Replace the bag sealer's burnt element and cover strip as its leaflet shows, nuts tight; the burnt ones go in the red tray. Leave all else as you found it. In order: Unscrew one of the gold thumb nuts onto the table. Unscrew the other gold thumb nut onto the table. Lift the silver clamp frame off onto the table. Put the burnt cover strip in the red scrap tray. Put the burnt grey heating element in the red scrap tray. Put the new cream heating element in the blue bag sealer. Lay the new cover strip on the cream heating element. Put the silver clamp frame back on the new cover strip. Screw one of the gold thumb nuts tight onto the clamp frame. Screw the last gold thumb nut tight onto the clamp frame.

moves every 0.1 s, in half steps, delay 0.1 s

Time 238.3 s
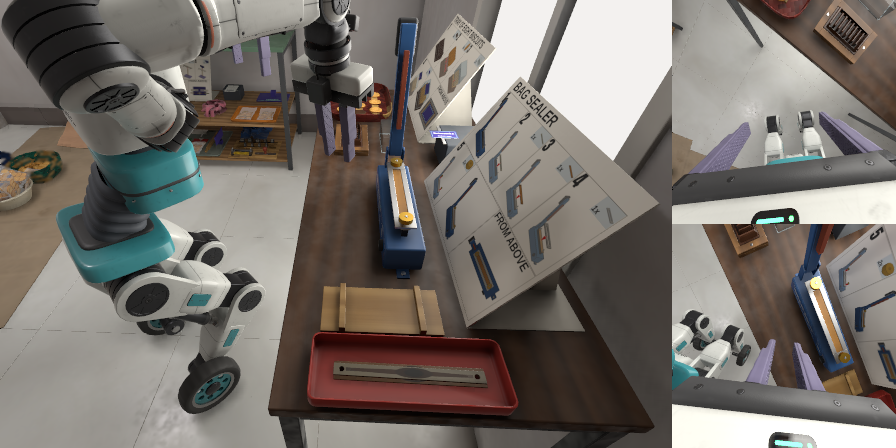C541 R507583399510598515583500444033e449520334 L450574496500600500567500425128e388518537

hold
hold
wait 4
R498500502
hold
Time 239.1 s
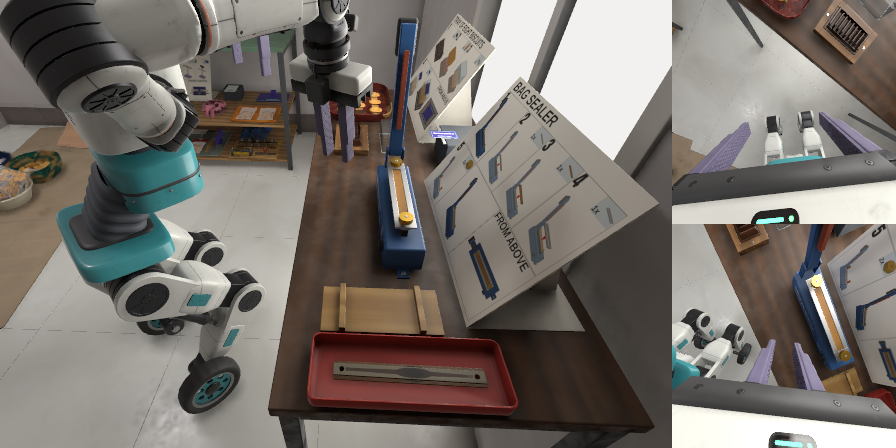C541 R507583398510598515583500444033e448520334 L450574496500600500566500425128e388518537

hold
hold
hold
hold
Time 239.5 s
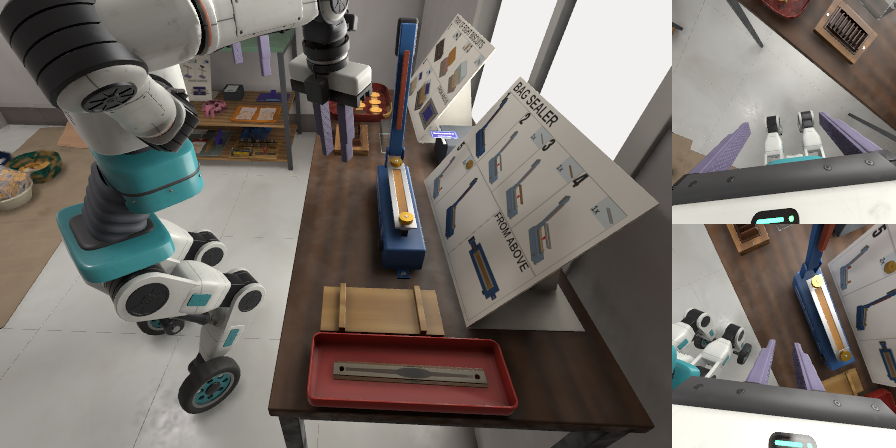C541 R506583399510598515583500444033e448520334 L450574496500600500566500425128e388518537

hold
hold
hold
hold
